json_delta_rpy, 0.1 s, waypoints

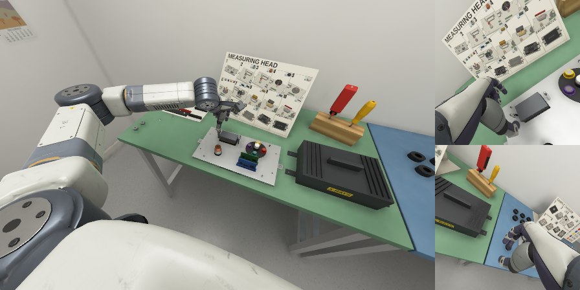R 395 -456 188, 0 0 -100, 98 -21 0, 28, tips 15 26 125, 24 68 125, 7 68 125, -10 40 66, -21 40 59. L 574 195 87, 0 0 -100, -100 2 0, 46, tips 15 -5 122, 15 -87 122, 6 -44 74, -10 -41 66, -21 -39 59. Base. Head 23 49. Camera 122 30 506, 60 26 -76, 39 -92 0

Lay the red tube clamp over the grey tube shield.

{"right": {"position": {"x": 0.0, "y": 0.4, "z": -0.3}, "rotation": {"roll": -0.1, "pitch": 0.0, "yaw": 0.0}, "thumb": {"thumb_x": -0.4, "thumb_y": -0.2, "thumb_z": 0.0}, "index": {"index_x": 0.0, "index_y": 0.1, "index_z": 0.0}, "little": {"little_x": 0.2, "little_y": 0.0, "little_z": 0.1}}, "left": {"position": {"x": 53.1, "y": 139.2, "z": -17.7}, "rotation": {"roll": 0.5, "pitch": -0.4, "yaw": -0.3}, "grip": 0.19, "thumb": {"thumb_x": 2.3, "thumb_y": -17.8, "thumb_z": -16.2}, "index": {"index_x": 2.4, "index_y": 18.4, "index_z": -14.4}, "middle": {"middle_x": -0.2, "middle_y": 0.3, "middle_z": 0.3}, "ring": {"ring_x": -0.1, "ring_y": 0.0, "ring_z": -0.1}, "little": {"little_x": 0.3, "little_y": -0.1, "little_z": -0.1}}, "base": {"forward": 0.0, "left": 0.6, "turn_left": 0.0}, "head": {"pan": -0.2, "tilt": 0.0}}
